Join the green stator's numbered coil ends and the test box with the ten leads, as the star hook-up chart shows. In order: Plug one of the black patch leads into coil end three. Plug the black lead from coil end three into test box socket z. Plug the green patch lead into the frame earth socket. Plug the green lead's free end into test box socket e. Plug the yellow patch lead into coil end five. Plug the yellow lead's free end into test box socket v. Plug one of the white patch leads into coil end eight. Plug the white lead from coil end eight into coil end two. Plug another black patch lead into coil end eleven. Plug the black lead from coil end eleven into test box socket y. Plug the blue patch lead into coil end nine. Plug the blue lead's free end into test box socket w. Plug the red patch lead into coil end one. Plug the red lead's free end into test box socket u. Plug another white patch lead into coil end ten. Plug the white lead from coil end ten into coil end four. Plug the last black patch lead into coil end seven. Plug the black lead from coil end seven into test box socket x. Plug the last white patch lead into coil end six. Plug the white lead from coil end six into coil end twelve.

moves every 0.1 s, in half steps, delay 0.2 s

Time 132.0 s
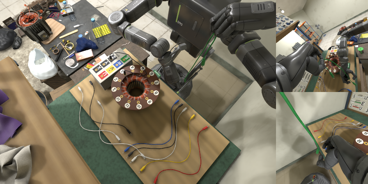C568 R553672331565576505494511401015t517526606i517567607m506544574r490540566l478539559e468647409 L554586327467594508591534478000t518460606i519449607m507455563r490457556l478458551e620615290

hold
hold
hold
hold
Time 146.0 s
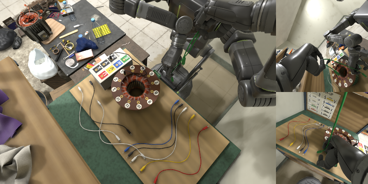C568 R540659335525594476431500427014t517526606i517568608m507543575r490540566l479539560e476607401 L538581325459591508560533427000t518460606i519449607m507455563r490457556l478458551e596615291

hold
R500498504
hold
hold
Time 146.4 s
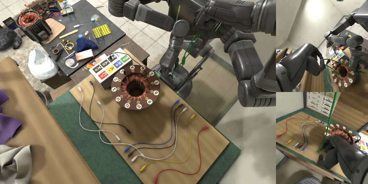C568 R539665337525594476431500427014t517526606i517568608m507543575r490540566l479539560e474611402 L538581325459591508560533427000t518460606i519449607m507455563r490457556l478458551e596615291

hold
hold
hold
hold
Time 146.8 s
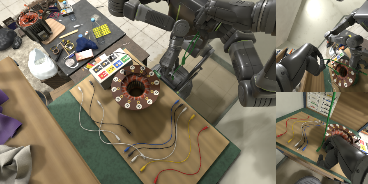C568 R539665337525594476431500428014t517526606i517568608m507543575r490540566l479539560e474610402 L538581325459591508560533427000t518460606i519449607m507455563r490457556l478458551e596615291

hold
hold
hold
hold
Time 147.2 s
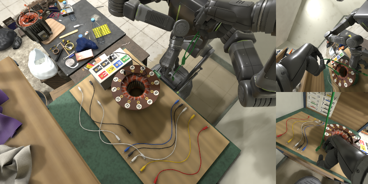C568 R539665337525594476431500428014t517526606i517568608m507543575r490540566l479539560e474610402 L538581325459591508560533427000t518460606i519449607m507455563r490457556l478458551e596615291

hold
hold
hold
hold
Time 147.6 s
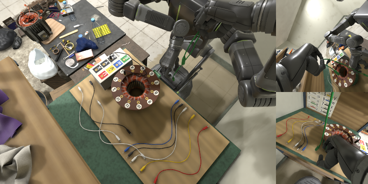C568 R539665337525594476431500428014t517526606i517568608m507543575r490540566l479539560e474610402 L538581325459591508560533427000t518460606i519449607m507455563r490457556l478458551e596615291

hold
hold
hold
hold
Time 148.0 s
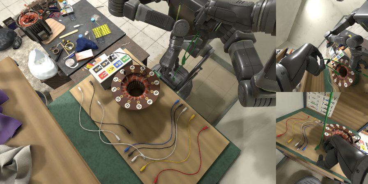C568 R539665337525594476431500428014t517526606i517568608m507543575r490540566l479539560e474610402 L538581325459591508560533427000t518460606i519449607m507455563r490457556l478458551e596615291

hold
hold
R493506492501496489500
R485514481500492478500
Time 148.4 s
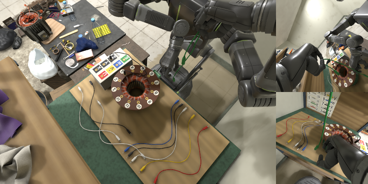C568 R539665337525594476431500428014t517526606i517568608m507543575r490540566l479539560e474610402 L538581325459591508560533427000t518460606i519449607m507455563r490457556l478458551e596615291

R483518473501490471500
R490514472501490473500i500499500
R505506473500494482500t500503499i500497499m500500499r500500499l500500499
R517496480t499500500i500499500r500500499l501500500
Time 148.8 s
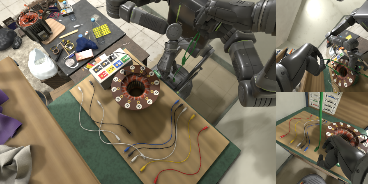C568 R538668334537590479435509425014t517526606i517568608m507543575r490540566l479539560e469617406 L538581325459591508560533427000t518460606i519449607m507455563r490457556l478458551e596615291

R517494489499498497500t500501500r500499500l501500500
Rr500500501l500500501
Rm500500501
hold
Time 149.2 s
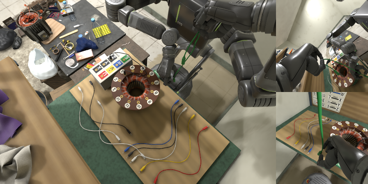C568 R540668329545587480438515423013t517527606i517566608m507543574r490540566l479539559e469620405 L538581324459591508560533427000t518460606i519449607m507455563r490457556l478458551e597615291

Rt500499500
hold
R504494502
R506492501
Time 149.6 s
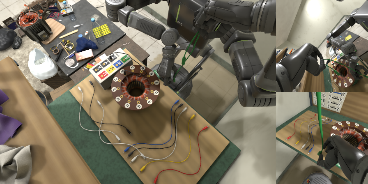C568 R540668329546587480439515422012t517528606i517566608m507543575r490540567l479539560e469620405 L538581325459591508560533427000t518460606i519449607m507455563r490457556l478458551e596615291

R508490502
hold
hold
hold
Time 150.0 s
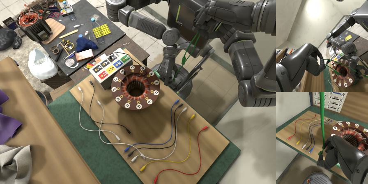C568 R541667329546587480439515422013t517527606i517567608m507543575r490540567l479539560e470620404 L538581325459591508560533427000t518460606i519449607m507455563r490457556l478458551e596615291

Rt500501500i500499500m500500499r500500499l500500499
R499498502t501504499i501495498m500500498r500500498l500500498
Rt500505500i500495500m499500500r500500499l501500500
Ri500496500
R501498503i500496501m500500501r500500501
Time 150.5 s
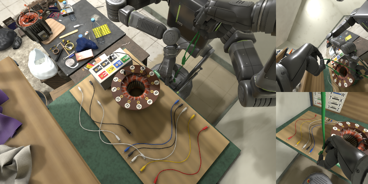C568 R541667329546587480439515422009t518529606i518564607m507543573r490540565l478539559e470620404 L538581325459591508560533427000t518460606i519449607m507455563r490457556l478458551e596615291

Rt500502500i500495500
Rt500502500
Rt500503500i500495500
Rt500503500i500495500
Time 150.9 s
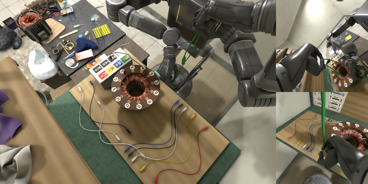C568 R541667329546587480439515422003t517533606i518559608m506543574r490540566l479539560e470620404 L538581325459591508560533427000t518460606i519449607m507455563r490457556l478458551e596615291

Rt500503500i500495500
Rt501502498i501497497l500500499
Rt501509494i502491493m500500497r500500497l500500498
Rt502515490i503486489l500500497
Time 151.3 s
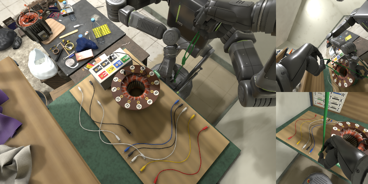C568 R541667329546587480439515422000t517534607i518556609m507543574r490540566l479539560e470620404 L538581325459591508560533427000t518460606i519449607m507455563r490457556l478458551e596615291

Rt502517490m500500497r500500497
Rt502516491i503486491m500500497r500500497l501500497
Ri502486492m500500497r500500497
Rm500500497r500500497l501501498
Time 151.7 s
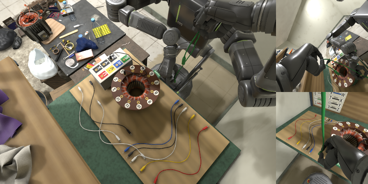C568 R541667329546587480439515422000t518534606i519556608m507543571r490540563l479539557e470620404 L538581325459591508560533427000t518460606i519449607m507455563r490457556l478458551e596615291

Rm500500497r500500497l500500498
hold
Rt501515491i502486490m500500497r500501497l500500498
Rt501508496i501492496m500500499r500500499l500501499
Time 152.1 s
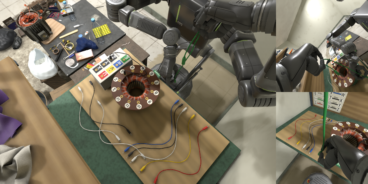C568 R541667329546587480439515422000t518535607i519556609m507543567r490540559l479539554e470620404 L538581325459591508560533427000t518460606i519449607m507455563r490457556l478458551e596615291

Rt501500500i500499500m500500501r500500501l500500501
Rt500499500i500501500m500500502
Rt500498500i500502500
Rt500497500i500503500
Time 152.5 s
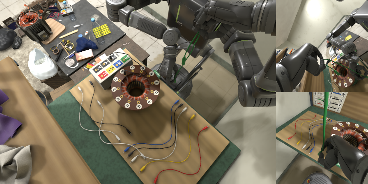C568 R541667329546587480439515422000t518534607i519556609m507543567r491540559l479539554e470620404 L538581325459591508560533427000t518460606i519449607m507455563r490457556l478458551e596615291

Rt500495500i499507499m500500502r500500502l501500502
Rt500498500m500500504r500501503l500500503
Rm500500505r500500504l500500503
Ri499501500m500500505r499501503l500500503
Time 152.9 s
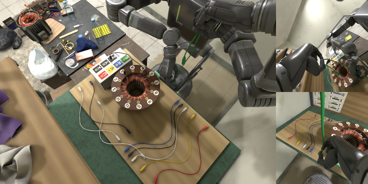C568 R541667329546587480439515422007t518530607i519561608m507543568r491540561l479539555e470620404 L538581325459591508560533427000t518460606i519449607m507455563r490457556l478458551e596615291

R502498501r500500502
Rr500500502l500500502
hold
hold
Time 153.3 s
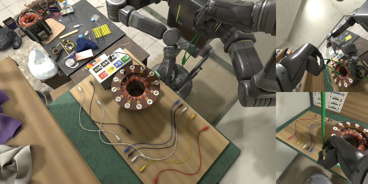C568 R541667329546587480439515422008t518531607i518563608m507543574r490540564l479539559e470620404 L538581325459591508560533427000t518460606i519449607m507455563r490457556l478458551e596615291

Rt499505500i500495500r500500501
hold
Ri501495500
Rt500502500i501495500
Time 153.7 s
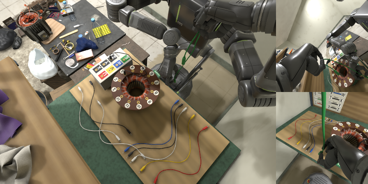C568 R541667328546587480439515422004t518533607i518561608m507543574r490540566l478539560e470620404 L538581325459591508560533427000t518460606i519449607m507455563r490457556l478458551e596615291

Ri501495500
Rt501497499i500499499
Rt501504496i501495496m500500499r500500499l501500499
Rt502511493i502490493m500500497r500500497l501500497
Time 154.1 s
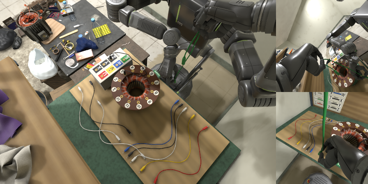C568 R541667328546587480439515422000t517535607i519556609m507543574r490540566l478539560e470620404 L538581325459591508560533427000t518460606i519449607m507455563r490457556l478458551e596615291

Rt502517490i503485490
Rt502517491m500500497r500500497
Ri503484490m500500497r500500497l501500498
Rm500500497l501500498
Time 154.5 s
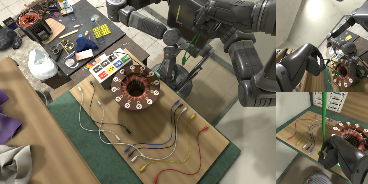C568 R541667328546587480439515422000t518535606i519556608m507543571r490540563l479539557e470620404 L538581325459591508560533427000t518460606i519449607m507455563r490457556l478458551e596615291

Rt501515491i503485491m500500497r500500497l500500498
Rt501511494i502490494m500500497r500500497l500500498
Rt501508496i502492495m500500497l500500498
Rt500504498i501496498m500500499r500500499l500500499
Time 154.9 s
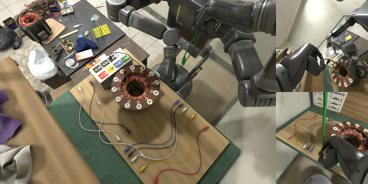C568 R541667328546587480439515422000t518534607i519555608m507543567r491540560l479539555e470620404 L538581325459591508560533427000t518460606i519449607m507455563r490457556l478458551e596615291

Rt500501500i500499500m500500502r500500502l500500501
Rt500499500i499501500r500500502
Rt500498500i499502500
Rt500497500i500503500
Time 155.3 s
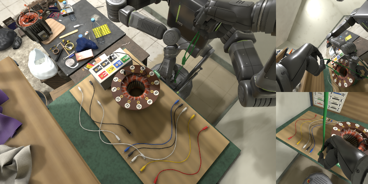C568 R541667328546587480439515422000t518534607i519556609m507543567r491540560l479539554e470620404 L538581325459591508560533427000t518460606i519449607m507455563r490457556l478458551e596615291

Rt500494501i499507500m500500502r500500502l500500502
Rt500493501i499509499
Rt500496499m500500505l501499502
Rr499500502l500500502
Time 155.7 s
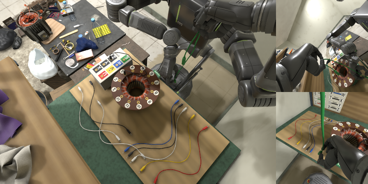C568 R541667328546587480439515422007t518530607i518561608m507543569r491540561l479539556e470620404 L538581325459591508560533427000t518460606i519449607m507455563r490457556l478458551e596615291

Rm499500504l500500502
Rr500500502l500500502
Rr500500502l500500502
hold
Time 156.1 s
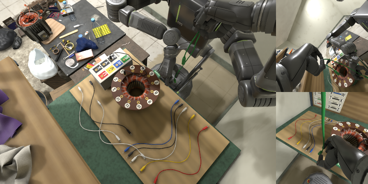C568 R541667328546587480439515422013t518527606i517566608m506543574r490540564l479539558e470620404 L538581325459591508560533427000t518460606i519449607m507455563r490457556l478458551e596615291

hold
R504496500496502498500
R505494498496502495500
R504494500496500495500
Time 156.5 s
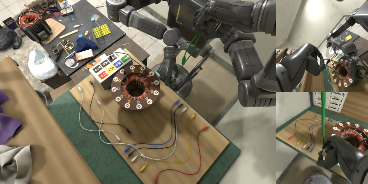C568 R541667328546586479438514423013t518527606i517566608m506543574r490540565l478539560e470620404 L538581325459591508560533427000t518460606i519449607m507455563r490457556l478458551e596615291

R502496501
hold
hold
R498498504
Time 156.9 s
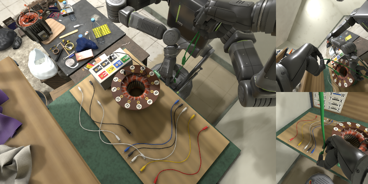C568 R542667328548585478439514422013t518527606i517566608m506543574r490540565l478539560e470621404 L538581325459591508560533427000t518460606i519449607m507455563r490457556l478458551e596615291

R498500504t500503499i501497499l501500499
Rt499502500i500498500l501500500
Rt500504500i501495500
Rt500503501i500496501
Ri500495500
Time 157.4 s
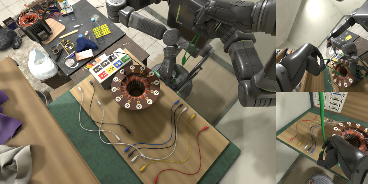C568 R542667328548585478439514422010t518529606i518565607m506543574r490540565l479539559e470621404 L538581325459591508560533427000t518460606i519449607m507455563r490457556l478458551e596615291

Rt500502500i500495500
Rt500503500i501495500
Rt500503500i501495500
Rt500503500i501495500
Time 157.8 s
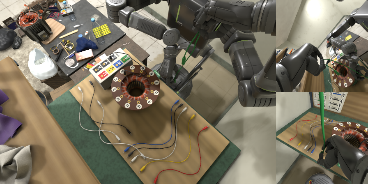C568 R542667328548585478439514422005t518532606i518560608m506543574r490540566l479539559e470621404 L538581325459591508560533427000t518460606i519449607m507455563r490457556l478458551e596615291

Rt500501500i500497500
Rt501505497i501494496m500500499r500501499l500500499
Rt501512493i502488492m500500497r500500497l500500497
Rt502517489i503485488
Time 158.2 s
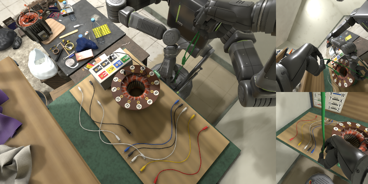C568 R542667328548585478439514422001t517534607i519556609m506543574r490540566l479539559e470621404 L538581325459591508560533427000t518460606i519449607m507455563r490457556l478458551e596615291

Ri503485489m501500497r500500497l501500497
Rt503518489i503483488m501500497r500500497l501501497
Rm500500497
Rm500500497r500500497l500500498
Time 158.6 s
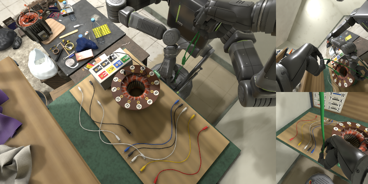C568 R542667328548585478439514422001t517534607i519556609m506543570r490540562l479539556e470621404 L538581325459591508560533427000t518460606i519449607m507455563r490457556l478458551e596615291

R498494504500502500500m500500497r500501497l500500498 L499494506
R490472511502514501500 L492474511499502502500
R481448519504526502500m500500497r500501498l500501498 L483454516497504501500
R475442525504534502500 L479452518497508501500
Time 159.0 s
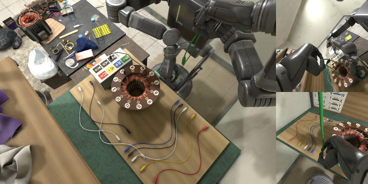C568 R542666328547585478437515423001t518534607i519556609m507543567r490540558l479540553e470619404 L538580325459591508560533427000t518460606i519449607m507455563r490457556l478458551e595613291

R475450525505538503500 L479462514495510502500
R479466523505538503500t501519489m500501498r499501499l500501499 L481484506494514503500
R481480519505538503500 L483502498493516505500
R484492518505540503500 L480516494493520505500
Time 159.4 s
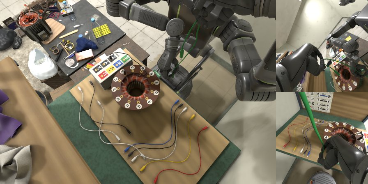C568 R537657332541586470423516439001t519534607i519556608m507543564r491541557l479541552e471612405 L534572327459591508556532423000t518460606i519449607m507455563r490457556l478458551e590607294

R482496518505538503500m500501500r500502499 L481522492491522504500
R484498518505538503500 L477526492490524506500e489512499
R483496520505538503500 L472528492490524506500e496508498
R485496519505538503500e527468487 L469528490490524506500e490508497
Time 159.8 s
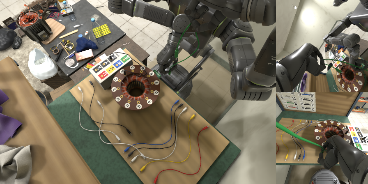C568 R532655335529588463408516465002t518534607i519556609m507545563r490542556l478541551e475606402 L530575325457590509542529414000t518460606i519449607m507455563r490457556l478458551e585609294

R484498518505538503500e529456493 L465532489488526505500e478512504
R482498518505540503500e535448494 L457530491488528505500e477506510
R482498518505540503500e535452494 L454530494487526507500e477500509
R484496518505540503500e530468491 L450530496487526507500e472500510
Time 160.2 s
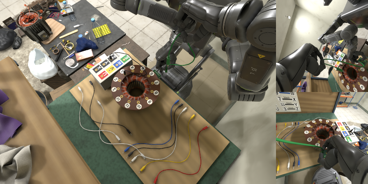C568 R529654338518590460402515489002t518534607i519556609m507545563r490543556l478541551e479601400 L524581323455589510527525407000t518460606i519449607m507455563r490457556l478458551e583611295

R484496518505538503500e515486492 L448528500490524506500e471494512
R484498518505538503500 L444528504490524506500e469488516
R483498516505538503500 L443524511490522506500e465490520
R484498517505538503500 L442522515491520504500e456492524
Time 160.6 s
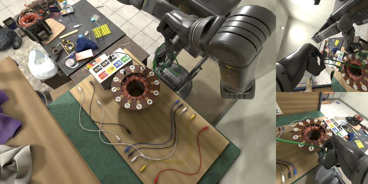C568 R525654341505592460402513517002t518534607i519556609m507545563r490543556l478541551e485594399 L514588321453587512508518402000t518460606i519449607m507455563r490457556l478458551e577610297

R484500517506538501500 L442522519491518504500e452492527
R484498514505538503500 L443516527493516505500e456494529
R486506513505538503500 L448522531494512503500e457496525
R490516511505538503500 L456526533496508503500
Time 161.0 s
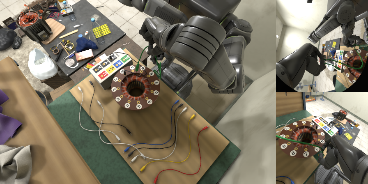C568 R521654344493593464411510544002t518534607i519556609m507545563r490543556l478541551e488594396 L502593323452587514492512401000t518460606i519449607m507455563r490457556l478458551e569608301

R493528510505540503500 L464534533497504501500
R500542504505538503500 L472546533
R501552503505538503500e511548470 L478554534
R502558501504528502500e509554471 L488558527
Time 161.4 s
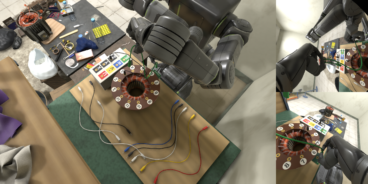C568 R518658346483594471426507567002t518534607i519556609m507545563r490543556l478541551e491597393 L492599329452586515486509401000t518460606i519449607m507455563r490457556l478458551e562610305

R502558501502518501500 L493556517
R501536503 L497534510
L501514507
L502498505
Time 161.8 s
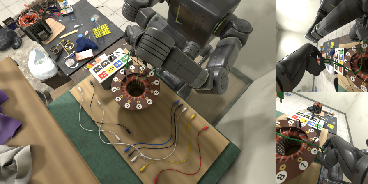C568 R518669346476595478441503581002t518534607i519556609m507545563r490543556l478541551e493606387 L489610334452587514486508401000t518460606i519449607m507455563r490457556l478458551e562619304

Rt501519488i504483489 L501498503500502500500
L501498503
hold
hold
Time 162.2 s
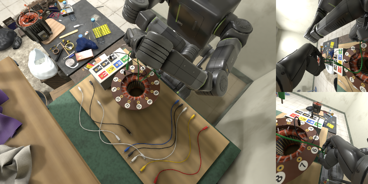C568 R518671346476595478442504581002t518534607i519556609m507545563r490543556l478541551e493607387 L489612334452586515485509401000t518460606i519449607m507455563r490457556l478458551e562621303

hold
hold
hold
hold
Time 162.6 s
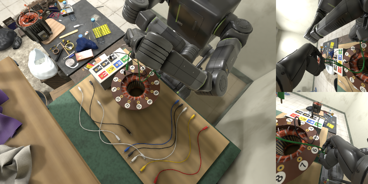C568 R518671346476595478442504581001t516534607i518556609m507545563r490543556l478541551e493607387 L489612334452586515485509402000t518460606i519449607m507455563r490457556l478458551e562621303

R499508502496500503500
R497516501495500504500e496520495
R499520502495500504500e494532495
R501516503e493530496
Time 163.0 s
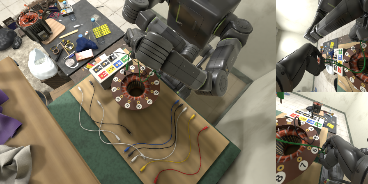C568 R518672346475594478442504581001t516534607i518556609m507545563r490543556l478541551e493607387 L489612334452586515485509402000t518460606i519449607m507455563r490457556l478458551e562621303

R501508503
L500496504
hold
hold
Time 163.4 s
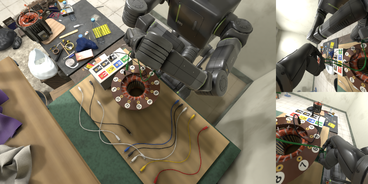C568 R517675346473593476441504581001t516534607i518556609m507545563r490543556l478541551e492612386 L489612334452586515485509402000t518460606i519449607m507455563r490457556l478458551e562621303

R499510502t504521486i505480485
R501516503t505526481i506475479
R502518501t505527480i506475478
R502518501t505528480i506474478
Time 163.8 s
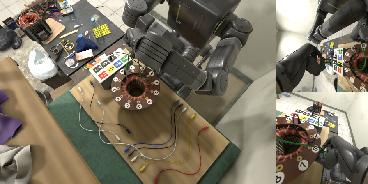C568 R517675346473593476441504581001t516534607i518556609m507545563r490543556l478541551e492612386 L489612334452586515485509402000t518460606i519449607m507455563r490457556l478458551e562621303

R503522499e501524494
R503526499e498528495
R502524501i506473478e497524496
hold
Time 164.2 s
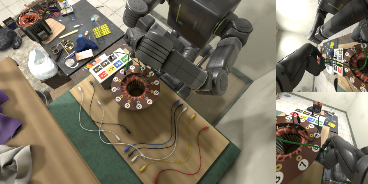C568 R518677346473593475442504581001t516535606i519557609m507545563r490543556l478541551e492614386 L489612334452586515485509402000t518460606i519449607m507455563r490457556l478458551e562621303

hold
hold
hold
R501508503t504521487i504478485
R500500504t501508496i501491496
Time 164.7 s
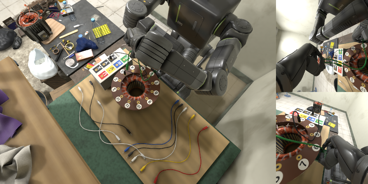C568 R518678345473593476442504581001t516535606i519557609m507545563r490543556l478541551e492616385 L489612334452586515485509402000t518460606i519449607m507455563r490457556l478458551e562621303

Rt500499500i500501500
R500500504
R500500504t500498500i500503500
Rt500497500i500503500
